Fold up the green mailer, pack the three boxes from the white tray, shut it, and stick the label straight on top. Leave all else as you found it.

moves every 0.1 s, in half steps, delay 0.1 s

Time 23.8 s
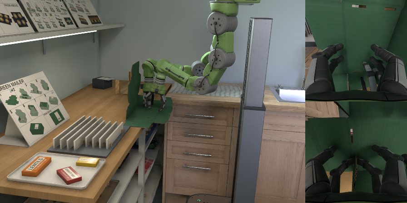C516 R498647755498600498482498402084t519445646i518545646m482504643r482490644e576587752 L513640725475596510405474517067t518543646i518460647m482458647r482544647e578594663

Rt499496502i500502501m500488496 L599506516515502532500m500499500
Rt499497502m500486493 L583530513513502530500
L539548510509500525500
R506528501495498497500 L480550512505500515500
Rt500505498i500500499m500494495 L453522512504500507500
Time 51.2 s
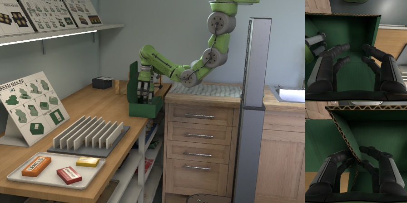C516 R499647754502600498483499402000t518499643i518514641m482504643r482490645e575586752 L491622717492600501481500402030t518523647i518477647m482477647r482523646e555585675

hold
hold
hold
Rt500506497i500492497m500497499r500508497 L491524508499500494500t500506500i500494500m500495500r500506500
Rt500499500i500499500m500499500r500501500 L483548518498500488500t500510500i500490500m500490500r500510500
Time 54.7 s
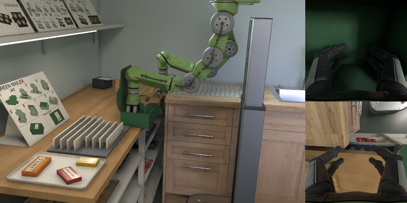C516 R523636785503599517481517403070t518457646i518543647m482542646r482458647e594587754 L478647680499600500480500402049t518533647i518469646m482468646r482535646e553589662

Li500498501r500498501
Li500497501m500498501r500497501
hold
Li500496501m500497501
Li500496502r500496501
Lt500499500
Li500495502m500496501r500496501
hold
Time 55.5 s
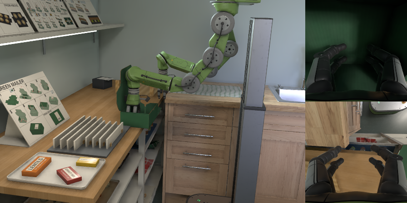C516 R523636785504598517481518403070t518457646i518543647m482542646r482458647e594587754 L478647680499600500480500402048t518533647i518468646m482468646r482534646e553590662

Lr500495501
Li500495502m500496502
Rt500518501i500513500m500514500r500514501 Li500494502
Rt500518502m500512500r500513501
Rt500529494i500518498m500518498r500518498
Rt500533485i500518496m500518496r500518496 Lm500495501r500495500
Rt500532482i500518495m500518495r500517495 Li500493502
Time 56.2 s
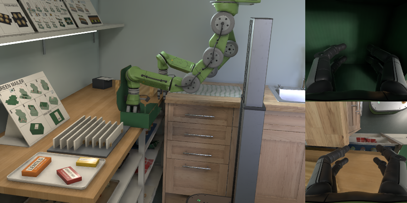C516 R523636785503598517481518403056t518489641i518561645m482561645r482476645e594587754 L478647679499600500481500402049t518533647i518468647m482468647r482534647e553590662

Rt500526480i500518494m500518494r500517494
Rt500520483i500514495m500514495r500516493 Lr500495500
R498500500t500517485i500510496m500510497r500515492 Li500493501
Rt500515487i500507498m500507498r500515491 Lr500494500
Rt500510488i500506499m500505499r500514491 Li500492501
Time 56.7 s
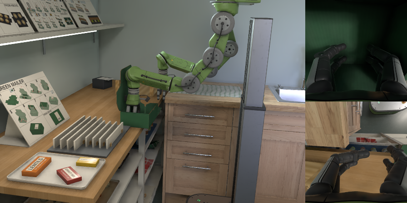C516 R523636785503598517481518403043t518522617i518581639m482580639r482498636e594587754 L478647679499600500481500402049t518533647i518468647m482467647r482534647e553590662

Rt500506490i500505499m500505499r500513490
Ri500505498m500505498r500512489 Lm500495500
Ri500506497m500505498r500512488
Rt500499496i500506497m500505498r500511488 L505520503
R498504500t500498497i500505498m500505498r500507490 Lr500496500
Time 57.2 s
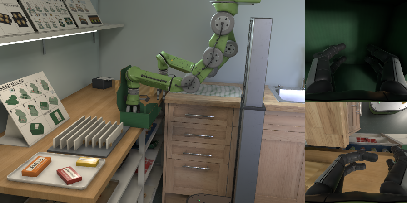C516 R523636785504598517481518403043t518530605i518590636m482588637r482517621e594587754 L478647679499600500480500402050t518533647i518467646m482466646r482532646e553590662

R502520498504502499500t500498498i500504498m500505498r500504492 Lt500501500m500497501r500497500
R505536493506504499500t500498498i500504498m500505498r500502493 Li500494502m500498501
R507546492508504498500t500498498i500504498m500505498r500501494
R507548492508504498500t500498497i500504498m500505497r500500494 Lm500499501r500498501
R509548492508504498500t500499496i500504497m500506496r500500494
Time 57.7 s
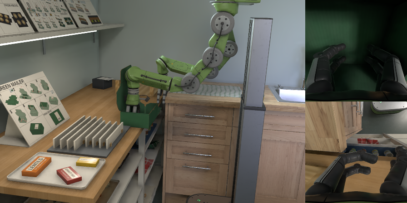C516 R524644784505598521479522405054t518527600i518597633m482596633r482523608e595589753 L478647680499600501480500402050t518533647i518467646m482465647r482532646e552589662

R506548489t500499496i500505496m500506495r500500494 Lr500498501
R499556474491502504500t500499496m500505496r500499494 Lm500499501r500499501
R491558457473500508500r500499495
R489542447459500511500t500499498i500502499r500499496 Lm500500501
R487514450455500511500t500498498i500502499
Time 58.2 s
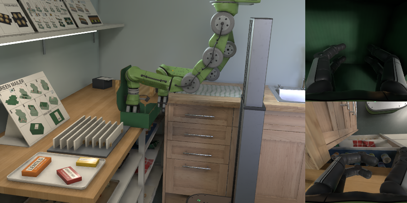C516 R524657777503599512477513404061t518525595i518602629m482603628r482522599e597592753 L478647680499600501480500402050t518533647i518467647m482466647r482532647e552589662

R490472471465500509500r500500498
R491440496479500507500t500498498m500501499r500500499 Lr500500501
R487426499487500507500t500498498m500502498
R479428486490500508500t500497499 Lm500501500
R469434472492500510500m500503498
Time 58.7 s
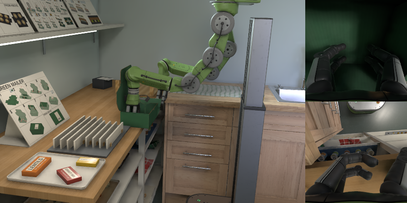C516 R521647771495599489477489403065t518523592i518604628m482603628r482522597e597591754 L478647680499600501480500402050t518533647i518467647m482466647r482532647e553589662

R464442463492498512500t500499499m500502499
R460448455492498512500t500501500
R459454451492500512500t500503501 Li500492502
R461462451492500512500t500503503 Lr500501500
R465470452494498511500t500503503 Lm500501500
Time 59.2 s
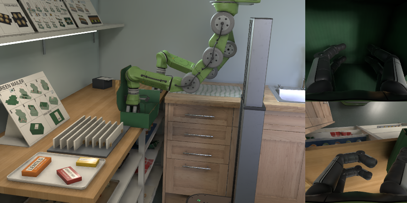C516 R511633760485597483479480404065t518523592i518604628m482603629r482522597e594589754 L478647680499600500480500402050t518533647i518468647m482466647r482532647e553589662

R469474451495498513500t500503503m500501498
R469476451497500513500t500502503m500500499 Lm500501500
R469478451497500515500t500502504
R470480453499500515500t500503506i500502498m500502498 Lt500499500i500491502
R481488469t500503506m500502499
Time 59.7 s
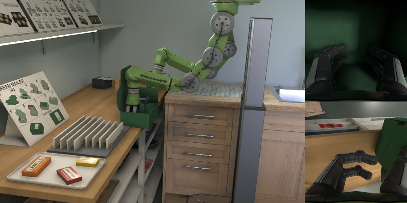C516 R503626748474595481483476405060t518527598i518603629m482602629r482522597e592589752 L478647680500600501480501402050t518533647i518468647m482467647r482533646e552589662

Rt500501503 Lr500501501
Rt500500499i500501499 Li500490501
Rt500498497m500499501 Lm500502500
hold
Rt500498498
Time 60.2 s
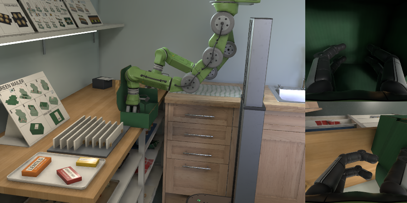C516 R501625745471594481483475405060t518528600i518604628m482604628r482522597e592589752 L478647680500600501480501402050t518533647i518467646m482466646r482533646e552589662

Rt500498497i500500499
Rt500499497 Li500490502r500501502
R500502500t500499497i500499500
Rt500499498i500501499 Lr500502502
Rt500499498i500505496 Lm500503500
Ri500503498
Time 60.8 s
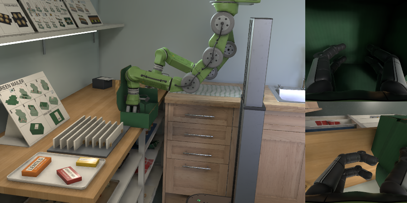C516 R501625745471594480483475405061t518525596i518603628m482603628r482522597e592589752 L478647680499600500480500402050t518533647i518467646m482467647r482532647e552589662

Rt500485530i500431520m500442521r500463544
Rt500448551i500406513m500430519r500454547 Lr500503501
Rt500446545i500411501m500440512r500450539
Rt501460522i500472496m500464497r500466514
Rt500481505i500508502m500480495
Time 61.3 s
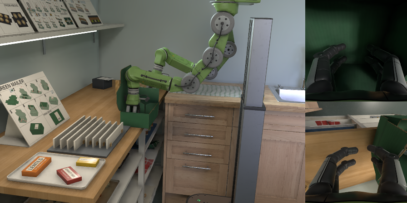C516 R501625745472594481483475405021t518486642i518523644m482542648r482484642e592589752 L478647680499600500480500402050t518533647i518467646m482468647r482532647e552589662

Rt500490502i500518506m500487496 Lm500501500
Rt500496500i500512503 Lr500503501
Ri500508501m500506502
Ri500505501m500509503 Lr500504501
Ri500504501m500509503 Lm500500501
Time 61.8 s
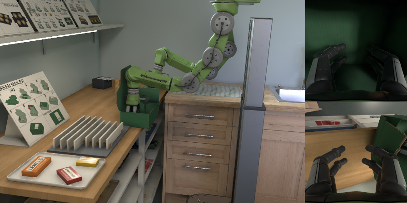C516 R501625745472594481483475405049t518467647i518532646m482523644r482467646e592589752 L478647680499600500480500402049t518533647i518467646m482468646r482532646e552589662

R489500488m500505501 Lr500504502
R475498467496500499500 Lt500501500
R469496449495500497500
R474496444495500497500m500501500 Li500490502
R482496443493498497500i500500499 Lm500499500
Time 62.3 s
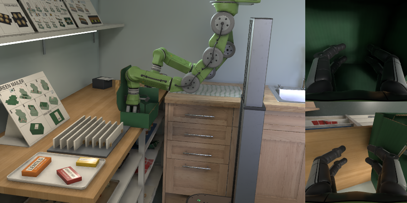C516 R497625738473594478483473405052t518467647i518535647m482532646r482467646e586589751 L478647680499600500480500402050t518533647i518467647m482468647r482533647e553589662

R486498444493498495500
R486500446493500495500i500500499
R485500448491500498500 Lm500499500r500505501
R486500452489498498500i500501500
R489506455489498498500i500502501 Lm500498500
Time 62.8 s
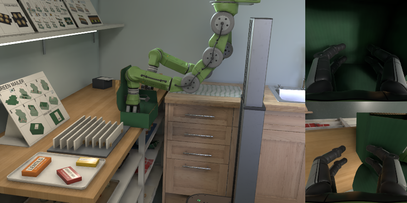C516 R493624725476593473483469407048t518467647i518532646m482533646r482467646e582588749 L478647680499600500480500402051t518533646i518467647m482468647r482532647e552589662

R489512459489498498500
R490518463489498498500i500509503
R491524469489498498500i500512503
R495528477492500500500i500511502
R497524486i500508501
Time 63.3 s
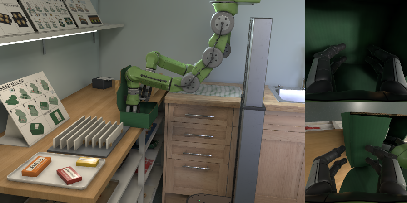C516 R491628715478590463484459410050t518467647i518533647m482533646r482467646e579588747 L478647680500600501480501402050t518533646i518467647m482467647r482533646e552589662

hold
R500504500
Ri500500501
Ri500498500
R500506498502500500500t500505500i500496499m500495500r500505500
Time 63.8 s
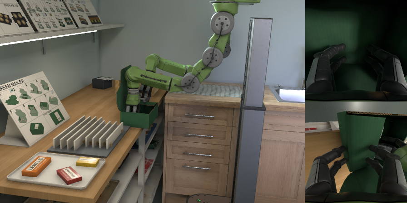C516 R491630714478590462484458411055t518467647i518539647m482533646r482467646e579588747 L478647680500600501480501402051t518533646i518467647m482466647r482533646e552589662

R499514496506500499500i500495499
R499522494512502498500t500505500i500494499r500505500 Lr500505502
R497528495522502495500t500499500m500495500r500499500 Lm500500501
R497532495527504494500
R497532497529504494500t500507499i500493499m500493499r500509499
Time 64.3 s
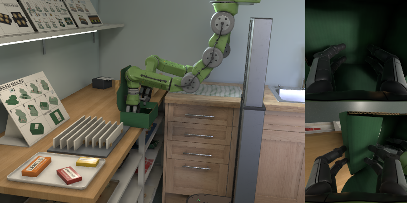C516 R491634713479593470482466408049t518470647i518536647m482528646r482470647e578588746 L478647680500600500480500402050t518533646i518467647m482466647r482533647e552589662

R500534498527504492500t500508498i500493499m500493498r500510498 Lr500505501
R500532500527504492500m500493498r500510498 Li500489501m500501500
R500532500527504492500t500505499i500496499m500494499 Lr500506501
R500530500523504495500t500505499i500496499m500495499r500507498
R500522500518502496500t500507499i500493499m500491499r500509498 Lm500501500
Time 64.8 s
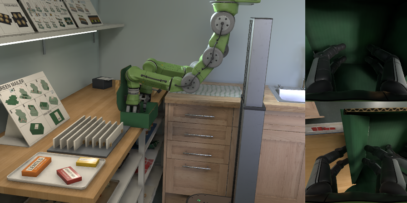C516 R491642714485599497477493403035t518476645i518527645m482521645r482477645e572586739 L478647680499600501480501402051t518533646i518467647m482467647r482533646e553589662

R500514502512502498500t500508498i500492498m500490498r500510498
R501508504t500508498i500492498m500490498r500511498 Li500490502
R501508506t500509498i500493498m500490497r500512497
R502508508500500498500i500493498m500487497r500513497 Lr500506502
R502508508t500508498i500491498m500485496 Li500491502
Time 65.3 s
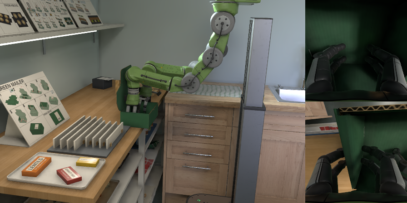C516 R491644715486599504476500403024t518481645i518521644m482519644r482481644e572585738 L478647680499600501480501402051t518533646i518466646m482466647r482533646e552589662

R502508508t500508498i500489497m500483495r500513496 Lm500502500
Rt500508497i500488496m500482493r500514495
Rt500509497i500486495m500480493r500514495
Rt500510496i500485494m500479492r500515494
Ri500484494m500478492r500517494 Li500492501
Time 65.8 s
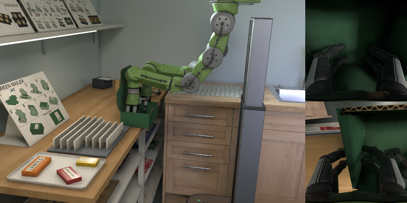C516 R491644715486599503476500403021t518483645i518520644m482518644r482483644e572585739 L478647680499600501480501402052t518533646i518466647m482467647r482532647e552589662

Rt500511496i500483494m500477491r500518493 Lr500508501
Rt500512495i500482493m500476490r500519492 Li500493501
Rt500513495i500481493m500475490r500520492
Rt500513494i500481492m500475489r500521491 Li500493502r500508502
Rt500513494m500478490r500521491 Lt500499500
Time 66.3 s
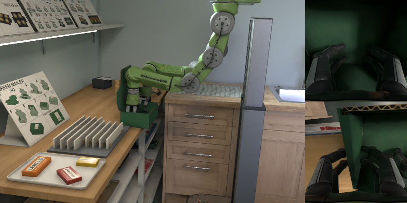C516 R491644716486599504476500403012t518485644i518514642m482513643r482486644e572586739 L478647680499600501480501402052t518534646i518466646m482468646r482533646e552589662

Rt500514494i500485493m500481491r500522490
Rt500516494i500486494m500479491r500523490 Lm500499500
Ri500484493m500478490r500524489
Rt500516493i500483491m500476488r500525488 Lm500498500
R499508496499500494500t500517492i500481490r500526487 Lr500506502
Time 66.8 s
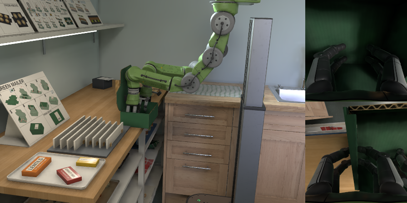C516 R491644717486599504476500403003t518489644i518509641m482509643r482489643e572586739 L478647680499600500480500402050t518533647i518467646m482468646r482534647e552589662

R500516498501500487500t500514493i500485492m500480490r500522489
R498526498502500481500t500511495i500489495m500484493r500518492
R498534498501502477500t500509496i500492496m500487495r500515494
R498538500502502479500i500495499r500514495
Rt500508497i500497499m500489496r500513495 Lr500506501
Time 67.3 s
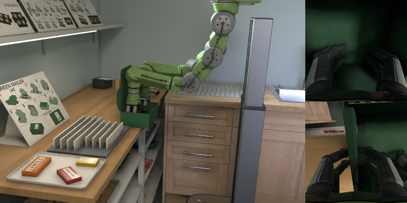C516 R491645717495600505476504403004t518488644i518508641m482508642r482489643e566582737 L478647680499600500480500402050t518533647i518467647m482467646r482533647e552589662

Rt500507498i500499501m500490497r500512496
Ri500499500m500491497r500511496
Rt500506498m500492497r500511497
Ri500499500m500492497r500510497 Lr500506501
hold
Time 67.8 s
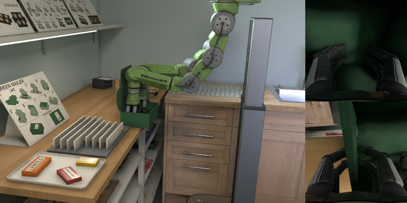C516 R491647717500600506476506403005t518488644i518509642m482509643r482489643e563581737 L478647680499600500480500402050t518533647i518467647m482467646r482533647e552589662

Ri500499500m500492498
Rt500505498
R504510499497500496500t500503499i500499500m500496499r500505499
R502504500494500499500t500499500i500499500m500499500r500500501
R502498498492500500500i500501500m500500499r500499500
R502490498492500500500t500498500i500502500m500501500r500499500 Lr500505501
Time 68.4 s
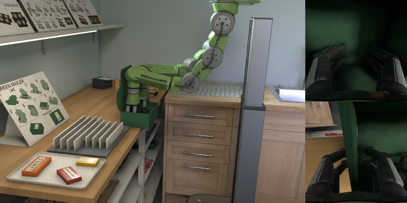C516 R491647717500600504476504403006t518488644i518510642m482510643r482488644e564581737 L478647680500600501480501402050t518533647i518467647m482467646r482533646e552589662

R502488500t500498500i500503500m500502500r500498499
Rt500498500i500503500m500503500r500498499
R498480500t500497500m500503500r500497499
R498450498i500502500m500504500r500497500 Li500493502
R498424500t500496501i500505502m500506502r500495502
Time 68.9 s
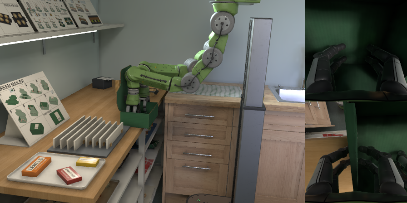C516 R491645716500600501476501403013t518484644i518513642m482513643r482485644e565582738 L478647680500600501480501402051t518533647i518466647m482467646r482533646e552589662

R500418500t500496502i500507504m500507503r500495503 Lr500506502
R502428510500496500500t500496502i500507504m500507503
R508448527500488498500t500497501i500505502r500497501
R509470531500488498500i500503501m500503501 Li500494501
R504488520r500498500
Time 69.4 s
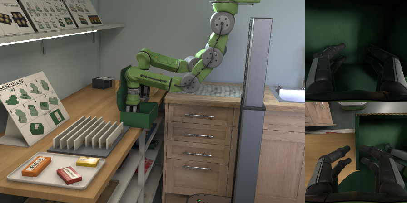C516 R492626719500600500480500402026t518478646i518521646m482521646r482479646e565578739 L478647680500600501480501402051t518533646i518466647m482467646r482533646e552589662

hold
Ri500501500
Li500494502r500505502
hold
R498500500500498500500
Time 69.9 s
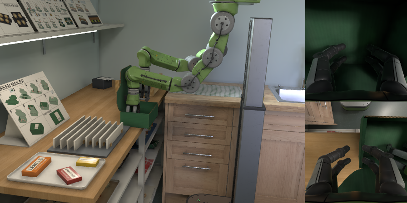C516 R492625721500600500482500402029t518478646i518522647m482522647r482477646e565578740 L478647680499600500480500402051t518533646i518466646m482467646r482533646e552589662

hold
R500500500
R503504497 Li500495502
R509512496
R512524498
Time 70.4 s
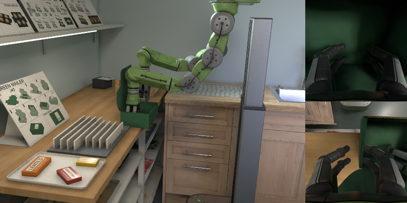C516 R493625721500600500483500401029t518478646i518523647m482522647r482477646e565578740 L478647680500600500480500402051t518533647i518466646m482467646r482533647e552589662

R508536498
R502534500
R503528503
R503524505i500503503
Ri500504504 Lr500506502
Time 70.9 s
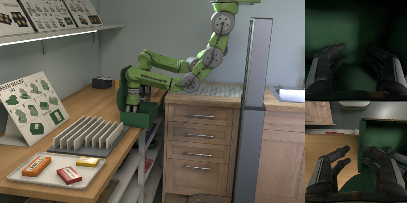C516 R494629720500600499483499401026t518478646i518520643m482522647r482477646e567579740 L478647680499600501480500402051t518533646i518466647m482467646r482533647e552589662

R504502509i500505505 Li500496501
R507464513504504501500i500506506
R513446522504508507500
R522456534502510520500i500500501
R527482539501506522500i500498498
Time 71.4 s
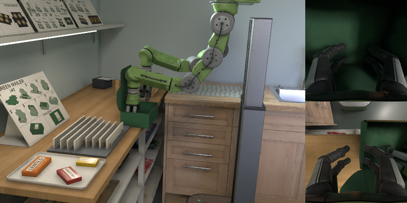C516 R495623722498600499480499402032t518478646i518526649m482523647r482477646e569579741 L478647680499600500480500402051t518533647i518466647m482467646r482533647e553590662

R518496529499504516500i500497498 Li500496502
R507500515500502508500
R501502504 Lr500506501
R498500500502500500500
Lr500505501
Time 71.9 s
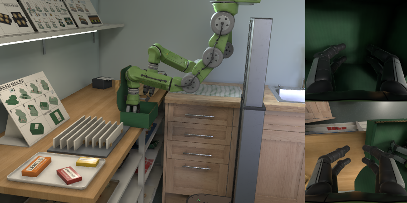C516 R499620729485599499477496403029t518478646i518523647m482523647r482477646e579583745 L478647680499600500480500402050t518533646i518467647m482467646r482534647e552589662

hold
R505494513500496500500t500494500i500505500m500506500r500495500 L507508503501500506500t500506500i500489501m500494500r500511501
R512482538500488502500t500488500i500511500m500511500r500489500 L506486511505502522500t500511500i500482500m500489500r500519500
R520472555502482502500t500486500i500514500m500514500r500486500 L507476531507504533500t500515500i500474499m500485500r500525499
R525466562502480500500t500490500 L504480556506506540500i500482499r500511499
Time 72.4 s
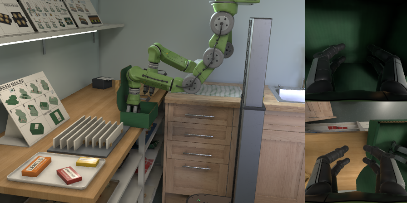C516 R499619732485599500481497402039t518472646i518527647m482527647r482473646e580583746 L478646681494600502480501402061t518538647i518461648m482462647r482542648e556591661

R528466566502480500500 L492492561505504532500i500497499r500500499
R526470566502480502500m500503500 L468498543504502518500i500505500r500494500
R522476565504480501500 L446500526
R520480565504480499500 L436500516
R520484567504478499500 L435500514502498500500
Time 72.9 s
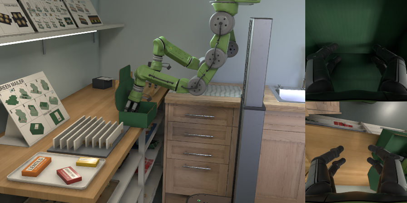C516 R506610750484599499501499400059t518462646i518537647m482538647r482463646e587579751 L470644693473596506477500403083t518549647i518450647m482451646r482550647e557591664

R523488569502478500500 L440500515i500501500
R527490568502480500500 L444498516
R527494568504480499500 L444496514500498502500
R525498570504480501500 L444496514
R523498571504480501500 L442498514
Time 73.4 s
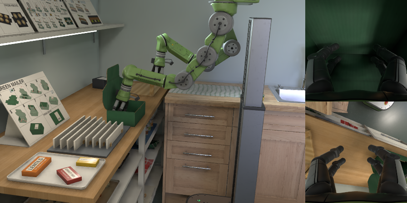C516 R511608766484599497518500402059t518462646i518537647m482538647r482463646e590577754 L455644696474596506478500402082t518549647i518451647m482451646r482549647e545586668

R523498569502480502500 L451498510
R523498569502480500500 L469498507500498500500
R525500568504482499500 L507480496499498496500
R527498568504482501500 L554446486498500490500
R527496568504480501500 L579416477497500486500
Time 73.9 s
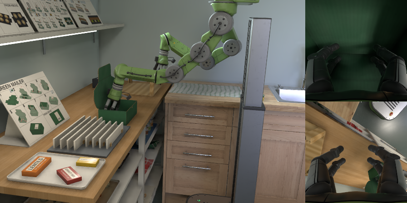C516 R517608785484599496536502407059t518462646i518537647m482538647r482463646e592575757 L445643699475597506479500402082t518549647i518451647m482451646r482549647e535579671

R527496568502480502500 L579398469498500488500
R525496568502480502500 L557408461498490490500
R523498569504480501500 L531436455500472490500
R521498569504480501500 L510466449502454489500
R521500569504480499500 L497484446504442491500
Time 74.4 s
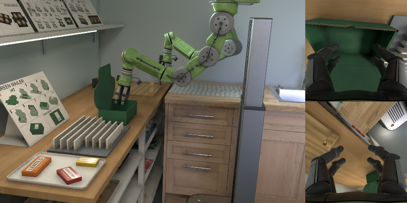C516 R523607803484599495552504415059t518462646i518537647m482538647r482463646e591572763 L461621690482598503488501401082t518549647i518451647m482451646r482549647e543582667

R523498569504480499500 L492494444504436491500
R525498568504480501500 L490498441505434493500
R522496555502484502500 L491500439505436493500
R515496534502490502500 L489502439505436493500
R509498514 L488500441503436493500
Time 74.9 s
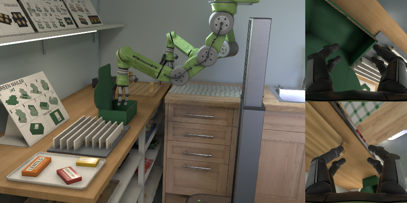C516 R528607821484599494566506425059t518462646i518537647m482538647r482463646e589569770 L459620676489599499542504410082t518549647i518451647m482451646r482549647e539580663

L487502439503436493500
L487502439503436495500
L487502439505436495500
R502498498 L489500439505436495500
L489500439505436493500
